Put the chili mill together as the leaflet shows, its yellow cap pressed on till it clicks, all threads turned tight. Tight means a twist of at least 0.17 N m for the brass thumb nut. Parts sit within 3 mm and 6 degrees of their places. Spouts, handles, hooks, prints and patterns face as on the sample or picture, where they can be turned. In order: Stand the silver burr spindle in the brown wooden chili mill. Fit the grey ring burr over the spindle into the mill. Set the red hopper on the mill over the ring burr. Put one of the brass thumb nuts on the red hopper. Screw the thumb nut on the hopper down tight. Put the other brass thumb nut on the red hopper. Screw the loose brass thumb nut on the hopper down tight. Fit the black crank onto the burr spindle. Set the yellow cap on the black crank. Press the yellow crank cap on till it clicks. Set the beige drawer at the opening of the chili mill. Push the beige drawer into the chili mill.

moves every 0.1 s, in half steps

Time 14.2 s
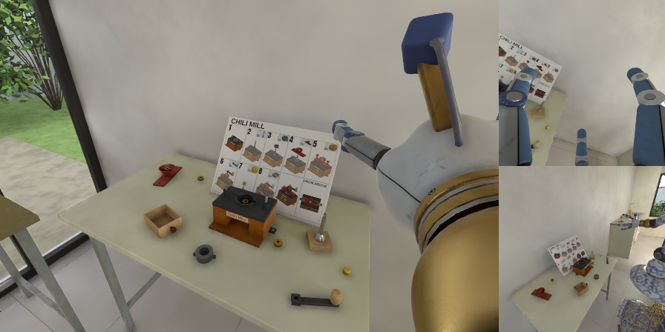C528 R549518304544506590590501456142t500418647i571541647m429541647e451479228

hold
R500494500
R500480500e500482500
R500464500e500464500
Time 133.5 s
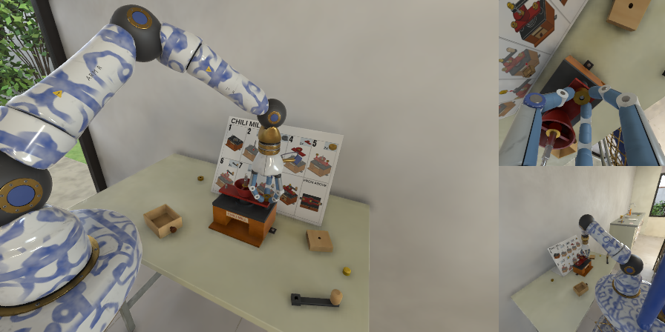C528 R519599392500600501472501404024t500479646i519510646m491513646e449495377

Rm499499499
R500500500
Rt500501500i499500500
R500500500500480500500t500502500i498499500
R502500498500444500500e507496491
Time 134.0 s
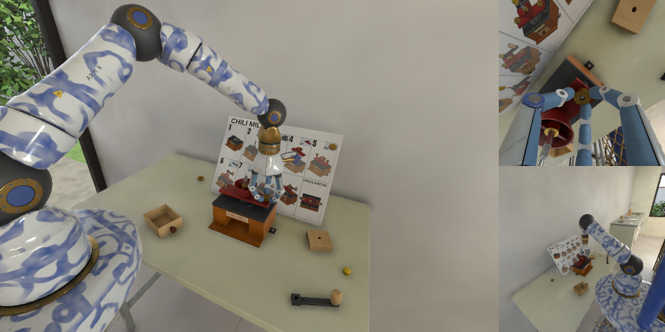C528 R519599392500600501484501401024t500479646i519510646m490513645e449495377

R504500499500418500500
R504500499500410500500m501499500
R504500499500430500500
R502500498500468500500
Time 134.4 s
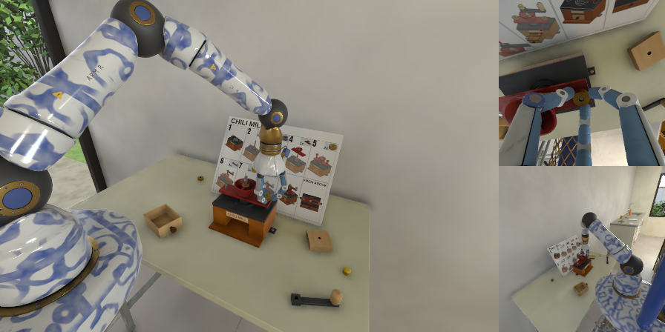C528 R520599391500600501537501407024t500478646i519509646m488513646e452493373

R500500500500492500500m503498498
Rm504498498
Rt500502500
Rm504498498
hold
R502502498m505497498
Rt500502499
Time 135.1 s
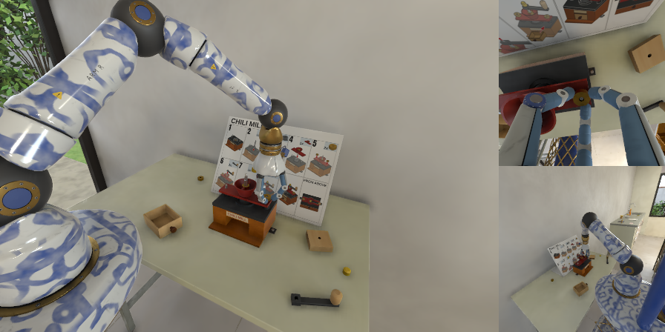C528 R520599391500600501538501408024t500479647i518509646m489514646e453493373

hold
Rm504497498
hold
Rt500503499m504496498
R500500502
R499500504t500501500i499501501m497494500
R501500504t500499500i497500501m495495501
Ri497499501
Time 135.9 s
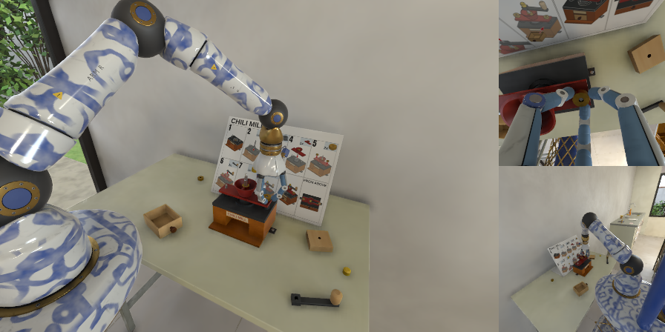C528 R520599392500600501538501408025t500478647i517510647m486512647e453493373

Ri496498500
Ri498499500m500497500
Rt500507497i491495495m510493495
Rt500515494i482489489m519488489
Rt500520491i475485483m526484483
Rm525485483
Rt500511495i482490490m519489489
Rm518489489
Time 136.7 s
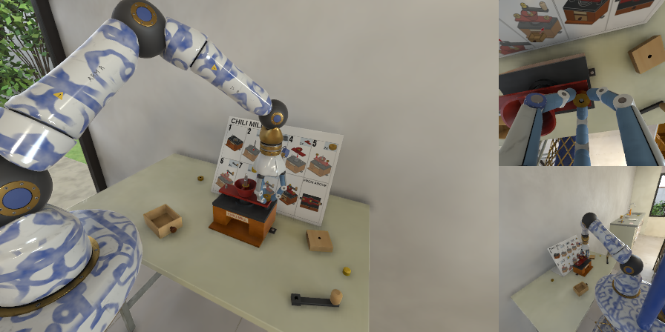C528 R520599392500600501538501408020t500481645i515509646m485509647e453493373

R500498500500498500500
hold
hold
R498500502500516500500
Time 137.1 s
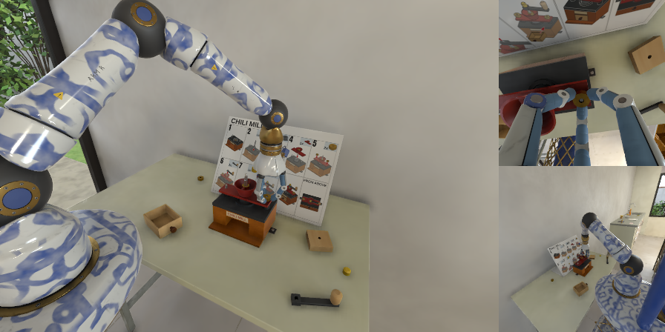C528 R520599392500600501538501407020t500481645i515509646m485509647e453493373

R496500501500530500500
R496498501500536500500t500512494i481491489m519489488
R496498501500536500500t500514493i477490486m520486486
R496498501500536500500t500516492i474490484m522484484
